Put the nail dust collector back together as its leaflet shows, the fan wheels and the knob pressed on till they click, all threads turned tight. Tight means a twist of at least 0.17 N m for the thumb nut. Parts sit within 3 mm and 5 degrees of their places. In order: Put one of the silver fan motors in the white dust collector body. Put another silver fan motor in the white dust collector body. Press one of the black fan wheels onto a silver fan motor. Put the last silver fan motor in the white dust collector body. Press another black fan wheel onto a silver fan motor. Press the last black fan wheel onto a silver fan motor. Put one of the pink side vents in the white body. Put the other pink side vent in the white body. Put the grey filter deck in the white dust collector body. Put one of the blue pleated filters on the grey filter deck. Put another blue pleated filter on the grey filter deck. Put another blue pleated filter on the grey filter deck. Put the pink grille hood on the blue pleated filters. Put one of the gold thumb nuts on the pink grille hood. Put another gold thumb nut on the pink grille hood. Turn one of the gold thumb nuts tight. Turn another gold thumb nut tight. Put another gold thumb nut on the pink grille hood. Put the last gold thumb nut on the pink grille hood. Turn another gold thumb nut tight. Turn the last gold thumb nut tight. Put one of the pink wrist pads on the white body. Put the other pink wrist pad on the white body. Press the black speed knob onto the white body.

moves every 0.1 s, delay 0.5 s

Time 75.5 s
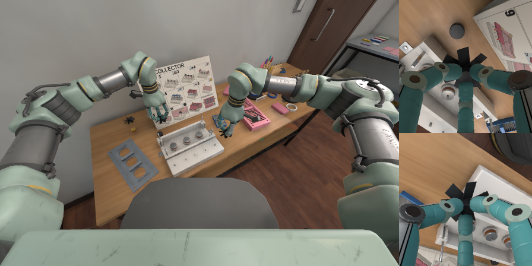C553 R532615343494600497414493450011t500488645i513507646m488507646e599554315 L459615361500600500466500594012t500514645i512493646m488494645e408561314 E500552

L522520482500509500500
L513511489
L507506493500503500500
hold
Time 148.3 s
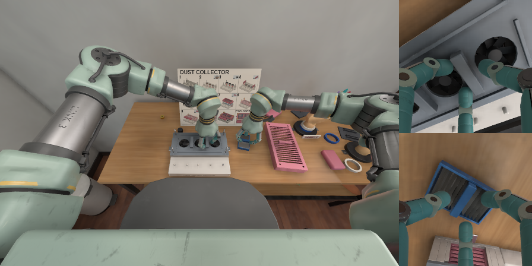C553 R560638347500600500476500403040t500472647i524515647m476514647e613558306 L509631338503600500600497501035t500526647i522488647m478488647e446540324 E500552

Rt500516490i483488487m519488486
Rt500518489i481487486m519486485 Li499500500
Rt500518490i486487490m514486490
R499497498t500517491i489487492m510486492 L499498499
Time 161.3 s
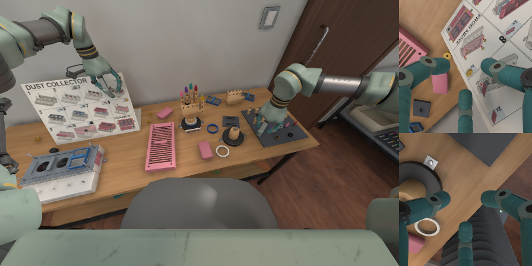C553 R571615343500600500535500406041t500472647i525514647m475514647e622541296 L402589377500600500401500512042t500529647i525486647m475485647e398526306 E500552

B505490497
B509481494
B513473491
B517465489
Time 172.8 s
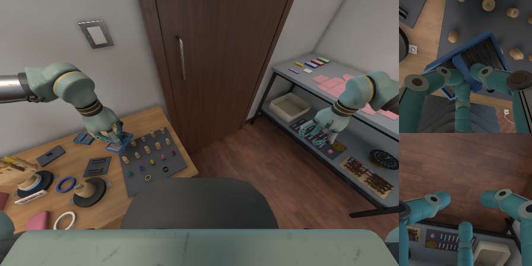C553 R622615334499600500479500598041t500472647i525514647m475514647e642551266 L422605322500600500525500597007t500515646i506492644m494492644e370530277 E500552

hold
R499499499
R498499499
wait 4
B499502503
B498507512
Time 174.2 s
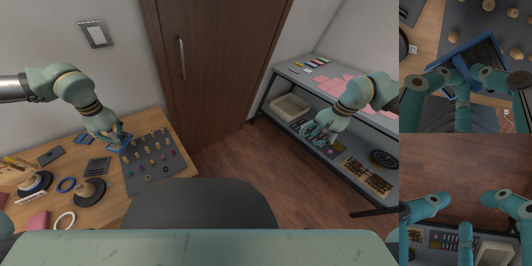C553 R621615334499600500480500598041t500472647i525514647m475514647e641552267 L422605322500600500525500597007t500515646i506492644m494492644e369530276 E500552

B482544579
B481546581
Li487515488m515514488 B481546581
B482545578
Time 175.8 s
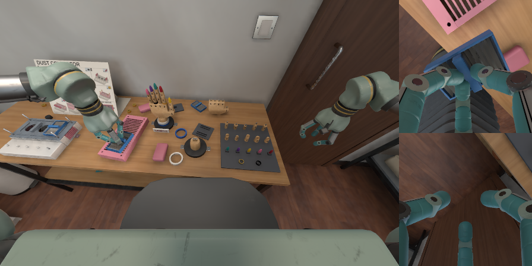C552 R622615334500600500480500598041t500472647i525514647m475514647e643552268 L422605323500600500525500597007t500515646i506492644m494492644e371530278 E500552

B519544576
B520546580
B520546582
B520545580
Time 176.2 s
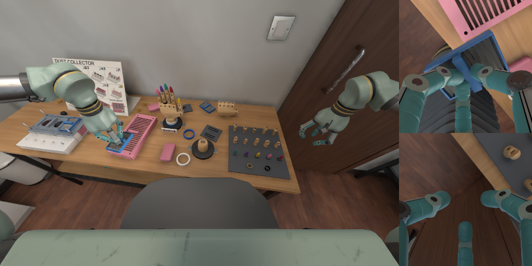C552 R620615334500600500480500598041t500472647i525514647m475514647e637552271 L421605323500600500525500597007t500515646i506492644m494492644e365530275 E500552

B519543575
B517539568
B515533558
B512526546
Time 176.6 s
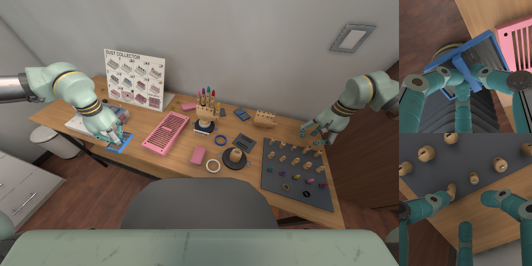C553 R621615334500600500480500598041t500472647i525514647m475514647e639551271 L422605322500600500525500597007t500515646i506492644m494492644e366530274 E500552

B508518532
B504509517
hold
hold
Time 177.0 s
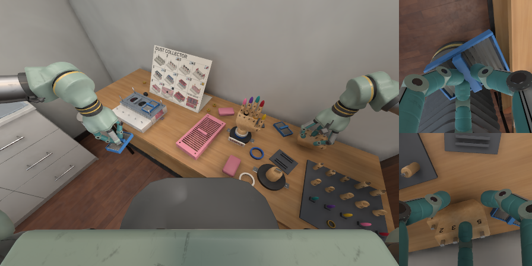C553 R622615333500600500480500598041t500472647i525514647m475514647e641551269 L422605322500600500525500597007t500515646i506492644m494492644e369530274 E500552

hold
hold
hold
hold
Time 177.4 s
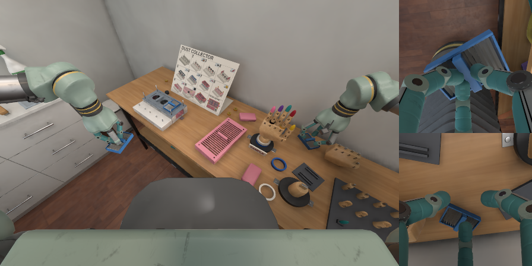C553 R622615333500600500480500598041t500472647i525514647m475514647e644551265 L423605322501600500525500597007t500515646i506492644m494492644e372529276 E500552

hold
hold
hold
hold
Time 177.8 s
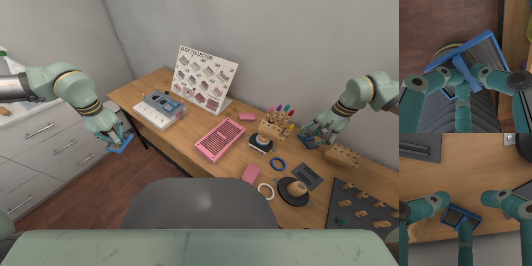C553 R621615334500600500480500598041t500472647i525514647m475514647e642552267 L422605323500600500525500597007t500515646i506492644m494492644e370530277 E500552

hold
R500499500
R505501503
R511504508
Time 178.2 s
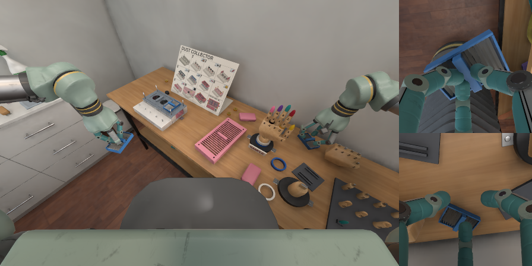C553 R622615334500600500480500598041t500472647i525514647m475514647e642552266 L422605322500600500525500597007t500515646i506492644m494492644e371530277 E500552

R521508515
R529511521
R537514527
R542516531
R542516531
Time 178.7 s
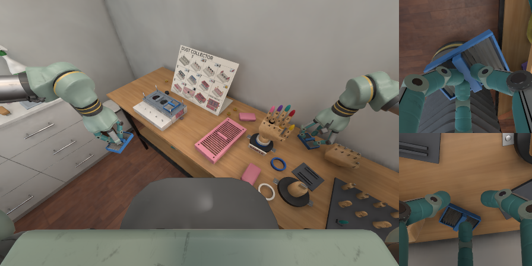C553 R622615334500600500480500598041t500472647i525514647m475514647e642552267 L422605323500600500525500597007t500515646i506492644m494492644e370530277 E500552

R539515528
R530511522
R522508515501499499500
hold
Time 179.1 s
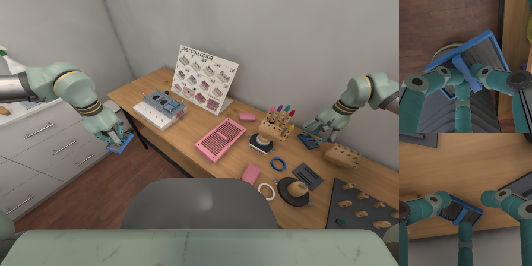C553 R631619341500600500480500598041t500472647i525514647m475514647e640553272 L422605323500600500525500597007t500515646i506492644m494492644e370530277 E500552

R506501503
hold
hold
hold
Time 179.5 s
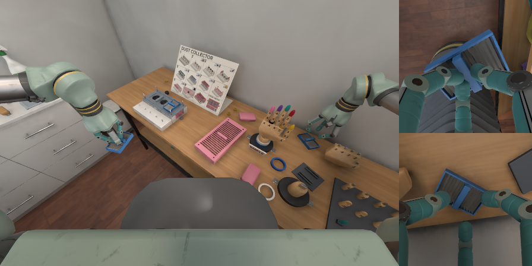C553 R642624349499600500480500598041t500472647i525514647m475514647e635555280 L422605322500600500525500597007t500515646i506492644m494492644e370530277 E500552

hold
R500504499
R500511499
R501521499
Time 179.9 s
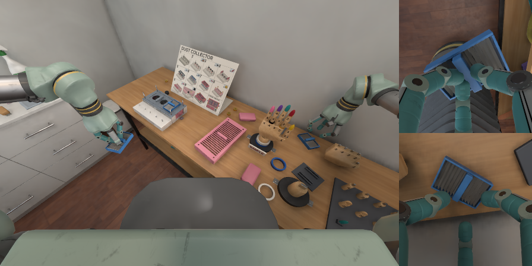C553 R644625351500600500479500598041t500472647i525514647m475514647e635556281 L422605322500600500525500597007t500515646i506492644m494492644e370530277 E500552

R501529499
R501532499
R501530499500500500500
R500524499
R500518498t500504500i496498500m505497500
R500511498t500512500i490494500m511494500
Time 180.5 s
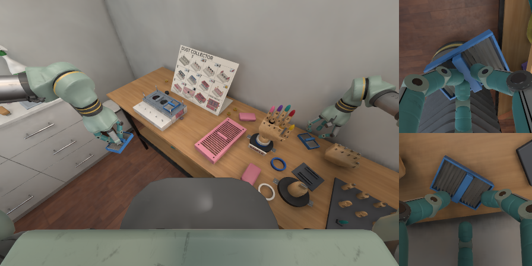C553 R644629351500600500479500598041t500472647i525514647m475514647e634558282 L422605322500600500525500597007t500515646i506492644m494492644e370530277 E500552

R499506499t500512500i490494500m511494500
Rt500512500i489494500m510494499
Rt500506500i495498500m506497499
Rt500502499i499500499m502499499
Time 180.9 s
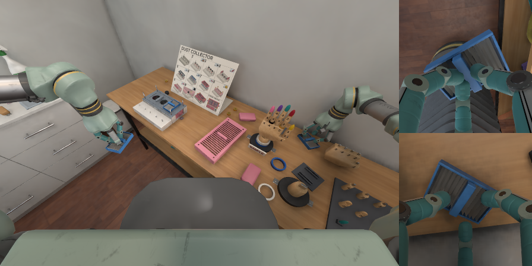C553 R645638351500600500479500598041t500472647i525514647m475514647e633562283 L422605322500600500525500597007t500515646i506492644m494492644e370530277 E500552

Rt500508495i492494494m509493494
Rt500515491i483488488m517488488
Rt500520489i478485485m522485484
R499498498i483486488m517486487 L501499500
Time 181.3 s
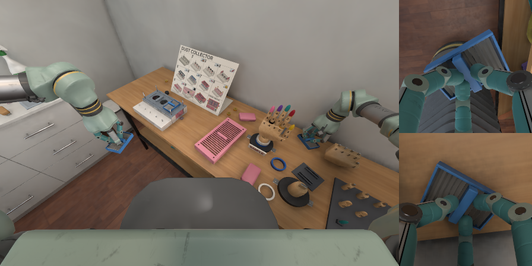C553 R645640351500600500479500598017t500484648i514509647m486509647e633563284 L422605322500600500525500597007t500515646i506492644m494492644e370530277 E500552

R499491498500499500500i488487491m513486490 L506499504
R498483497500497500500i485488489m516487488 L513499511
R492472493500493500500 L521498520
R484465487500489500500 L527499526
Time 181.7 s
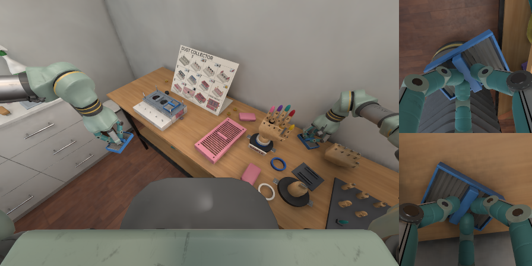C553 R645640351500600500479500598008t500485646i508508643m493508644e632563284 L422605323500600500525500597007t500515646i506492644m494492644e370530277 E500552

R470462477500485500500 L526499525
R458463468500482500500 L522499521
R450464461500479500500 L514499513501501499500
R445465457500477500500
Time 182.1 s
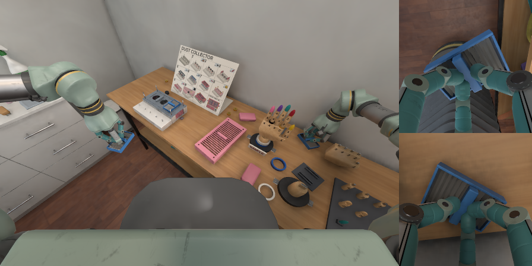C553 R645638351500600500478500597006t500485646i506507643m494507643e633561283 L424605324500600500525500597007t500515646i506492644m494492644e373529280 E500552

R443465456500475501500
R442466455500474501500
R443466456500473501500
R443466456500472500500
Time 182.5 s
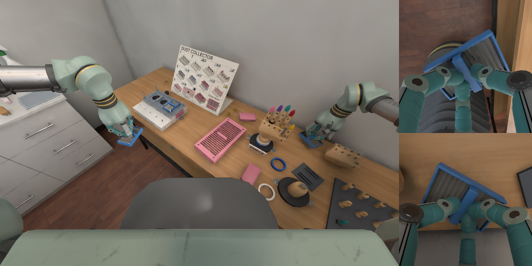C553 R636628345500600500463500593006t500485646i506507643m495507643e639556273 L431605332500600499525501597007t500515646i506492644m494492644e379528288 E500552

R443466456499471500500
R443466456499471500500e501488496 Le501502502
R443466456499470500500
R442466456499470500500
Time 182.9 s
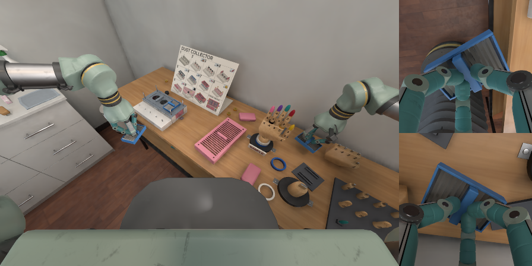C553 R620618332500600501441500581006t500485646i506507643m495507643e643552264 L432605333501600500525500597007t500515646i506492644m494492644e379528289 E500552

R441467458499470500500
R438469462499470501500
R434473471499469501500
R430479481500469501500e473483557
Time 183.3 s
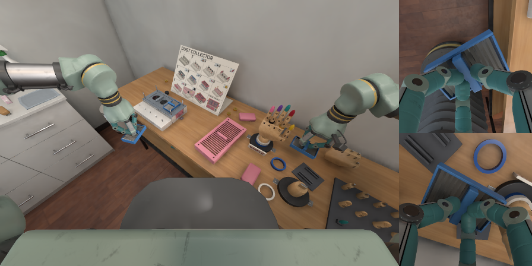C553 R604608320500600501421500561006t500485646i506507643m495507643e644549261 L432605333501600500526500597007t500515646i506492644m494492644e379528290 E500552

R427486495500469500500
R426493508500469500500
R427500519499469500500
R428504526499469501500
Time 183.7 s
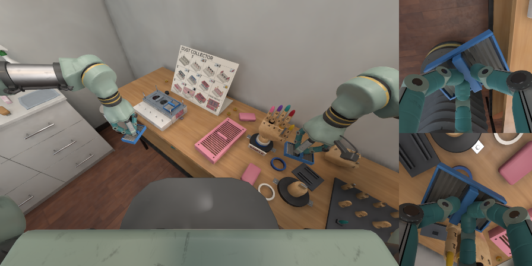C553 R586599308500600500406500534006t500485646i506507643m495507643e642546267 L432605333501600500525500597007t500515646i506492644m494492644e379528290 E500552

R429507530500469501500
R430508532500469501500
R430508532501470501500
R430508533501470501500
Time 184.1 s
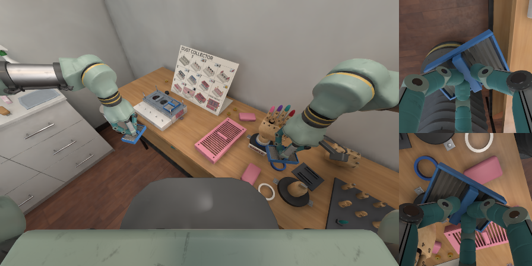C553 R565595306501600501400501502006t500485646i506507643m495507643e630541289 L432605333501600500525500597007t500515646i506492644m494492644e379528290 E500552

R430509533501470500500
R431509533500470500500
R431509533500471500500
R431508533500472501500i486487489m515486488
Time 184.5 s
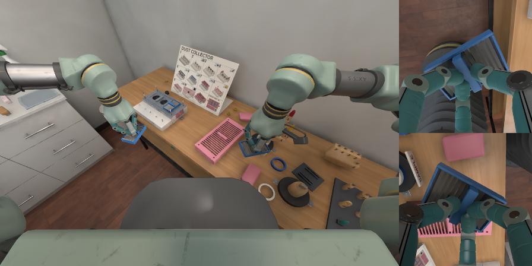C553 R544597315500600500404500471006t500485646i506507643m495507643e611540307 L433605333501600500525500597007t500515646i506492644m494492644e380528289 E500552

R431508533501472501500
R432508533501473501500
R432508532501473501500
R432508533501474501500
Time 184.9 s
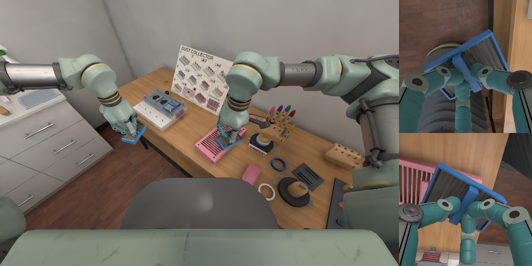C553 R523600325501600499418500443006t500485646i506507643m495507643e590540319 L433605333501600500525500597007t500515646i506492644m494492644e380528289 E500552

R432508533501475501500
R434508532501476501500
R439507529501479501500
R447506525501482500500
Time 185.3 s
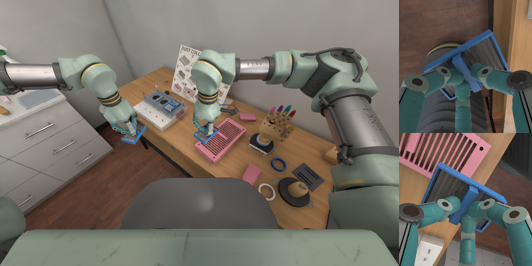C553 R503603335500600499437500422006t500485646i506507643m495507643e569540324 L433605333501600500525500597007t500515646i506492644m494492644e380528289 E500552

R459504519501487500500
R471502513501490500500
R484501508
R493499503501497501500
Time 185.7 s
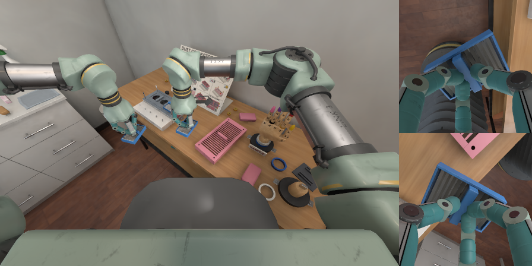C553 R482605344500600499459499409006t500485646i506507643m495507643e547541324 L433605333501600500525500597007t500515646i506492644m494492644e380528289 E500552

hold
hold
hold
hold
